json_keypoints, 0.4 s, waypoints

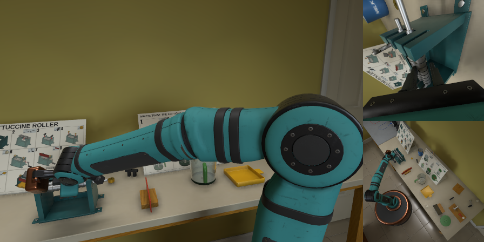R 613 273 98, 78 12 -61, -62 19 -76, 31. Base. Camera -181 274 472, 84 -49 -23, -51 -86 -3
{"arm": {"points": [518.9, 259.1, 171.4, 628.9, 268.7, 118.0, 597.1, 278.2, 78.8]}, "base": [0.0, 0.0, 0.000]}

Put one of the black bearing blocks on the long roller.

{"arm": {"points": [483.8, 254.1, 198.2, 593.8, 263.6, 144.7, 562.0, 273.1, 105.6]}}
